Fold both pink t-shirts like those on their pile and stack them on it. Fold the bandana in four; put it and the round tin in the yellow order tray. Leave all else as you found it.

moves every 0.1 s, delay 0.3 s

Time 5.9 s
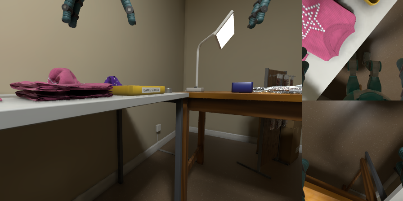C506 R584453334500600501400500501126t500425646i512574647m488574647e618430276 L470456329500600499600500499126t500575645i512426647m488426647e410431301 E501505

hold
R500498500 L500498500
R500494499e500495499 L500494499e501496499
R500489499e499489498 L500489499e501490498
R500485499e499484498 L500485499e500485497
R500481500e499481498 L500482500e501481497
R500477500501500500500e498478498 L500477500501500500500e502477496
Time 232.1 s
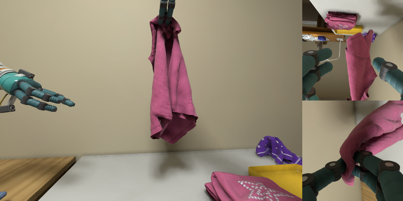C500 R512431351494582557504557418000t500487643i512500645m488499645e558434284 L437499339590542509490500599059t500539645i512462646m488462646e389488260 E494500

R499500500500507505500 L501501499
R499500500500509506500 L501501498500499499500
R499500501500510506500 L501501498
R499500501499511507500 L501501498500499499500
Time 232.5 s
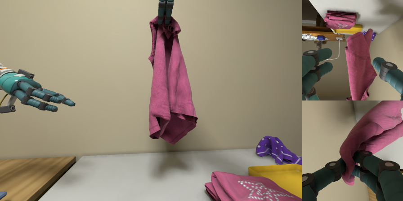C500 R511431351494582557493557418000t500487643i512500645m488499645e558435284 L437499338590542510489500599059t500539645i512462646m488462646e388489260 E494500

R499500500499512508500 L501500499
R500499500500512509500 L502500498500499500500
R500500501500513510500 L503501498500499499500
R500500501499515510500 L502501498500498499500
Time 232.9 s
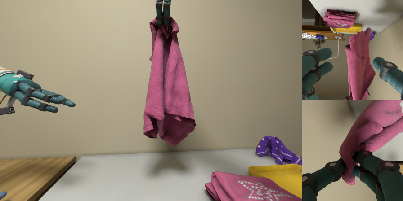C500 R511431351495582557474555420000t500487643i512500645m488500645e557435285 L438499338591541511488500599059t500539645i512462646m488462646e387490258 E494500

R498500500499515510500 L502501498501498499500
R498499500500515511500 L502501498
R499500500500515511500 L502501497500499499500
R499500501499514510500 L503500497500498499500
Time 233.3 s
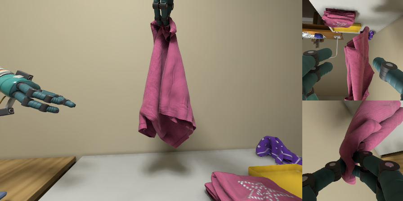C500 R511431351495581558451548427000t500487643i512500645m488500645e557436285 L439500337591540513485500599059t500539645i512462646m488462646e386491256 E494500

R499500501499514510500 L502501497500498499500
R498500500499515510500 L502502497500498499500
R499500500499515510500 L503501497501498499500
R499500500500515511500 L503501497501498498500
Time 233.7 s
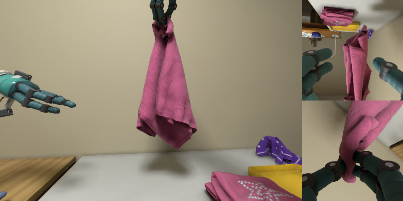C500 R510431352494581558429538440000t500487643i512500645m488500645e556437285 L440500336591539516483499599059t500539645i512462646m488462646e384493254 E494500

R499500501500515511500 L503501497
R499500501499514511500 L503502497500498499500
R499499501499514511500 L503502497500498499500
R499500501499515510500 L503501497501498499500
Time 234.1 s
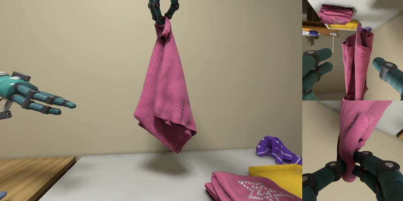C500 R510431352494580559412525458000t500487643i512500645m488500646e555437286 L441501334591536519480499598059t500539645i512462646m488462646e382495251 E494500

R499500500500515510500e500499500 L503501497501498499500
R498500500500514511500 L503502497500498499500
R499500501499514511500 L503501497500498498500
R499500501499515511500 L503501497501498498500
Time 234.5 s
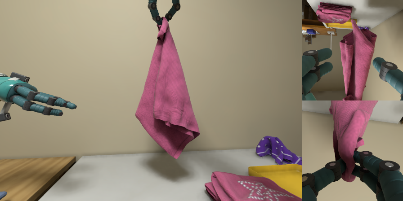C500 R509431352495580559403509479000t500487643i512500645m488500646e554438286 L443501333591535522477499597059t500539645i512462646m488462646e380496249 E494500

R499499500499515510500 L502501497501498499500
R499500500499514510500 L502501497500498499500
R499500501500514511500 L503501497500498499500
R499500501500515511500 L504501497500498499500
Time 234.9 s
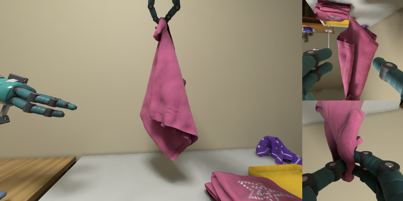C500 R509431352494580560400492501000t500487643i512500645m488500646e554438286 L444502332591533525474498597059t500539645i512462646m488462646e379498246 E494500

R499499500499514511500 L503501497501498499500
R499500500499514511500i500482489 L502502497501498498500
R498501500499515511500 L503501496
R498500501499515510500 L503501497500498499500
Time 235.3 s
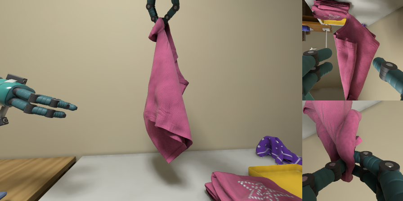C500 R508431353494579560405476522000t500487643i512500645m488500646e553439286 L445502331591532527471499596059t500539645i512462646m488462646e378498244 E494500

R499499501500514510500 L503501497500498499500
R499500500500514511500 L503502497500498499500
R499500500499514511500 L503501497501498499500
R499500501499514511500 L503501497501498499500
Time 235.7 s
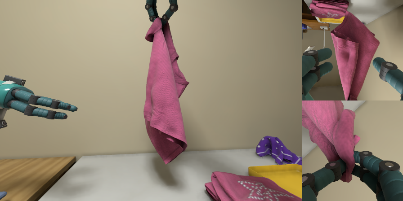C500 R508431353495579561418462542000t500487643i512500645m488500646e551440286 L447503329590530530469499595059t500539645i512462646m488462646e376500241 E494500

R499500501499515511500 L503501497500498499500
R499501501499515511500 L503502497500498498500
R499500500500514511500 L503502497501498498500
R499500500500514511500 L503501497501498499500
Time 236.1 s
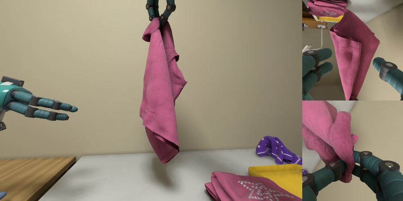C500 R507431353494579561436450558000t500487643i512500645m488500646e550441287 L448503328590528533466498594059t500539645i512462646m488462646e375501239 E494500

R499499501499514511500 L503501497500498499500
R499499501499514511500 L503501497500498499500
R498499500500514511500 L503501497501498499500
R498500500500515511500 L503501497501498499500
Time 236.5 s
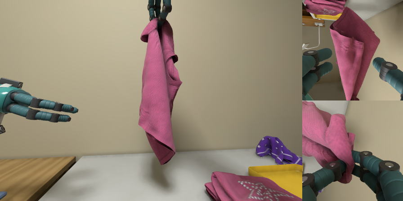C500 R507431353494578562459442570000t500487643i512499645m488500646e549442287 L449504327590526536463498593059t500539645i512462646m488462646e374502236 E494500

R499500500499514511500 L503502497500498499500
R499500501499514511500 L503501497500498499500
R499500501499514511500 L503501496
R499500500499514511500 L503502497500498498500
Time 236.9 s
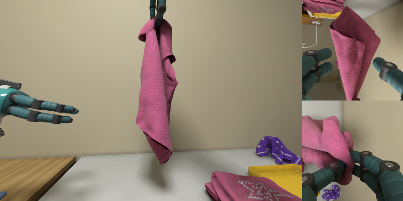C500 R506431354494578562486437577000t500487643i512499645m488500646e548443287 L451504325589524539460498592059t500539645i512462646m488462646e374503234 E494500

R499500500499514511500 L503502497501498498500
R499500501499514511500 L503501497501498499500
R499500501499515512500 L503501497500498499500
R499500500500514511500 L503502497500498499500
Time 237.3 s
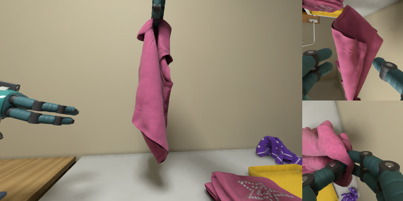C500 R506431354494578562513439578000t500487643i512499645m488500646e546443287 L452505324588522542457499590059t500539645i512462646m488462646e373503232 E494500

R499500500500514511500 L503502497
R498500500499514512500 L502501497501499499500
R498500501499514511500 L502501498500498499500
R499500501499514511500 L503501498500498499500
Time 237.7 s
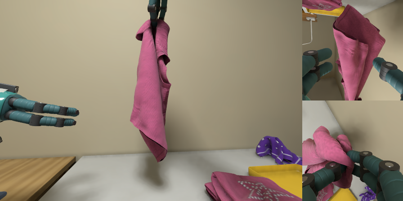C500 R505431354494577563539444573000t500487643i512499645m488500646e545444287 L454506323587521544455499589059t500539645i512462646m488462646e372504230 E494500

R499499500500514511500 L502500498501499499500
R499500500499514511500 L502501498501499499500
R499500501499513511500e500500500 L502501498500499499500
R499499500500512510500 L502501498500499499500
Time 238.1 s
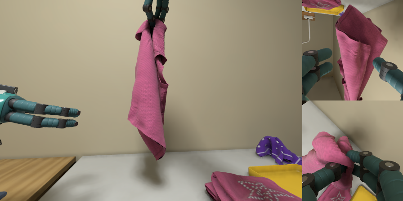C500 R505431354494577563563454562000t500487643i512499645m488500646e543445287 L455506322586520546453499588059t500539645i512462646m488462646e372504229 E494500

R499500500500511509500 L502501498
R499500500499510508500 L502500498500499499500
R499500501499509507500 L501501498
R499499500500508507500 L501501499500499500500
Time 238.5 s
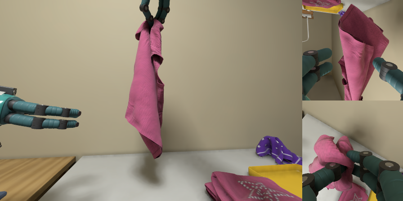C500 R504431355494577564580465549000t500487643i512499645m488500646e543445287 L455506321586518548451500587059t500539645i512462646m488462646e371505228 E494500

R499500500500507506500 L501500499
R500500500500506505500 L501500499500499500500
R500500500500505504500 L501500499
R500500500500503503500 L501500499
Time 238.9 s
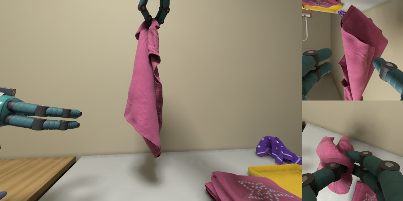C500 R504431355494576564589475538000t500487643i512499645m488500646e542446287 L456506321585518549450500587059t500539645i512462646m488462646e371505227 E494500

L500500500501500499500
L500500500
R500500500500501500500
hold
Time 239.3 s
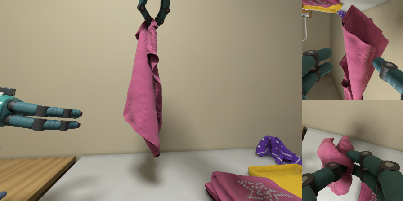C500 R504431355494576564592480533000t500487643i512499645m488500646e541447287 L456506320585517550450500586059t500539645i512462646m488462646e371505227 E494500

hold
hold
hold
hold
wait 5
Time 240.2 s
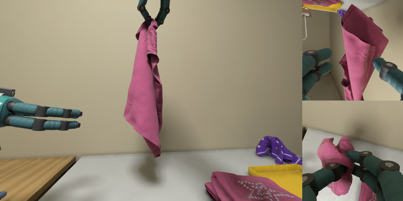C500 R504431355494576564593480532000t500487643i512499645m488500646e541446287 L456506320585516550450500586059t500539645i512462646m488462646e371506226 E494500

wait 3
R500499501499502502500
R500499501498504504500
R500500500499506506500
R501501501499508507500
R501500501499510508500
R501499501499511509500
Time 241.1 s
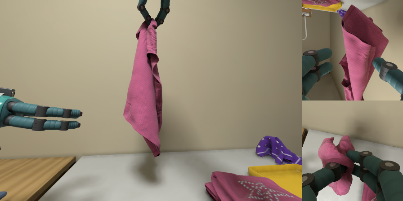C500 R504431355494577563595484529000t500487643i512499645m488500646e541446287 L456506320585516550450500586059t500539645i512462646m488462646e371506226 E494500

R501500501499513510500
R502500502499514511500
R502500502499514512500
R501500502499514512500
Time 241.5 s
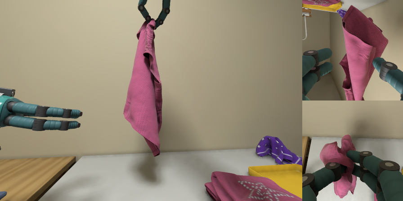C500 R504431356493577563599497514000t500487643i512499645m488500646e540446287 L456506320585516550450500586059t500539645i512462646m488462646e371506226 E494500

R501499502499514511500
R501499501499514511500
R501500501499514512500
R501501501499514512500
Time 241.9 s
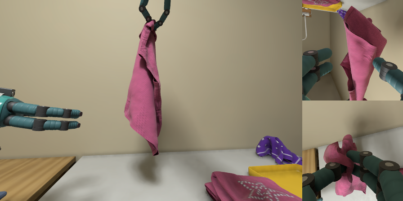C500 R505431356493577564599515493000t500487643i512499645m488500646e539447287 L456506320585516550450500586059t500539645i512462646m488462646e371506226 E494500

R502500502499514511500
R502499502499512510500
R501499501499510508500
R500500500499509507500
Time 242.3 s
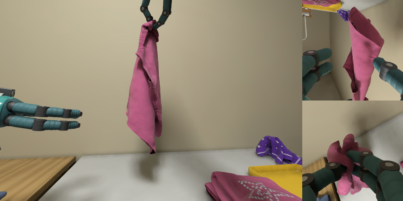C500 R505431357493577564591531472000t500488643i512499645m488500646e538447287 L456506320585516550450500586059t500539645i512462646m488462646e371506226 E494500

R500500500499507506500
R501500501500505504500
R500500501500503502500
R500500500
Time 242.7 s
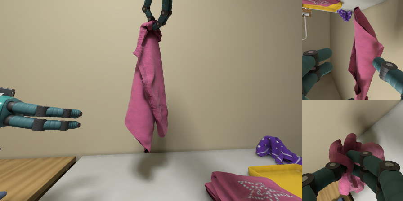C500 R506431357493577564581541459000t500488643i512499645m488500646e537447286 L456506320585516550450500586059t500539645i512462646m488462646e371506226 E494500

hold
hold
hold
hold
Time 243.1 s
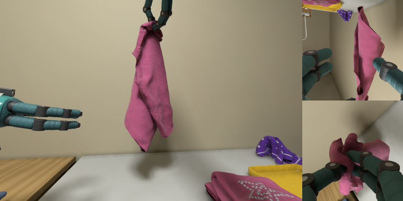C500 R506431358493577564578543456000t500488643i512499645m488500646e537447286 L456506320585516550450500586059t500539645i512462646m488462646e371506226 E494500

hold
hold
hold
hold
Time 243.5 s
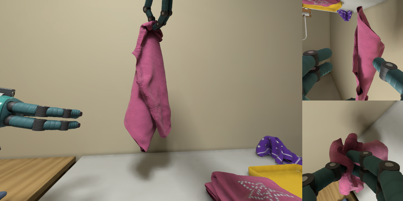C500 R506431358493577564578543456000t500488643i512499645m488500646e537447286 L456506320585516550450500586059t500539645i512462646m488462646e371506226 E494500

hold
hold
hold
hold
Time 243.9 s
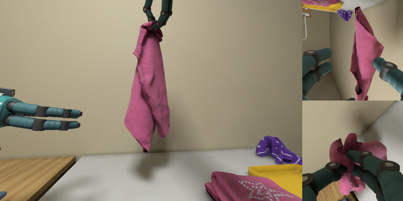C500 R506431358493577564578543456000t500488643i512499645m488500646e537447286 L456506320585516550450500586059t500539645i512462646m488462646e371506226 E494500

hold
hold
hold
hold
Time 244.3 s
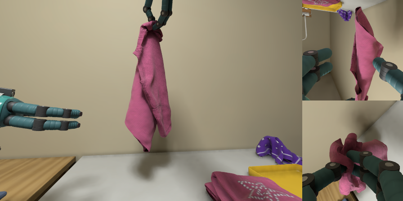C500 R506431358493577564578543456000t500488643i512499645m488500646e537447286 L456506320585516550450500586059t500539645i512462646m488462646e371506226 E494500

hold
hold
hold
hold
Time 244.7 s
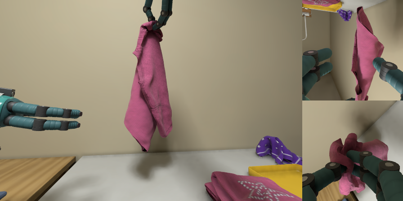C500 R506431358493577564578543456000t500488643i512499645m488500646e537447286 L456506320585516550450500586059t500539645i512462646m488462646e371506226 E494500

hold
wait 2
L505499501500498500500t500497500i500503500m500503500
L512498501500496500500t500496500
L518497502501494500500t500486498i500510499m500510499
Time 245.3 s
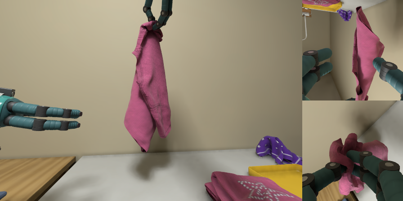C500 R506431358493577564578543456000t500488643i512499645m488500646e537447286 L456506320585516550450500586059t500539645i512462646m488462646e371506226 E494500

L521497502501493499500t500498500i500502500m500502500
L518497502501494499500t500488498i500510499m500510499
L513497501500495500500t500504501i500498501m500498501
L513498501500497500500i500498501
